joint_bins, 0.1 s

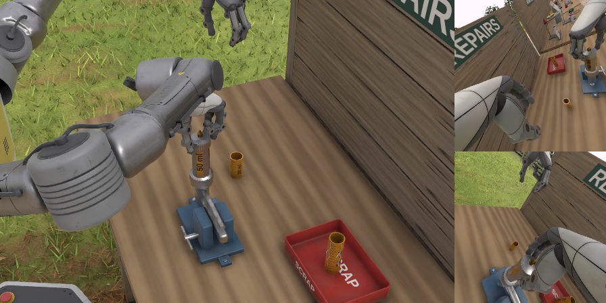R joints 110 45 -90 101 -83 45 -151, 531 82 237, 0 0 -100, 58 81 0, 47, tips 13 19 134, 26 82 136, 6 83 136, -11 44 71. L joints 56 94 -30 121 101 -70 17, 560 370 311, 0 0 -100, -87 50 0, 48, tips 13 -19 134, 25 -83 136, 7 -83 135, -11 -43 71. Torso joints 593. Base. Camera 639 -883 1036, -4 76 -65, 100 6 0

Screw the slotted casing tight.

129 128 127 128 127 128 131 85 128 131 128 128 125 128 128 126 128 128 128 128 128 128 128 128 128 128 128 118 128 128 128 128 128 128 128 128 128 128 128 128 128 128 128 128
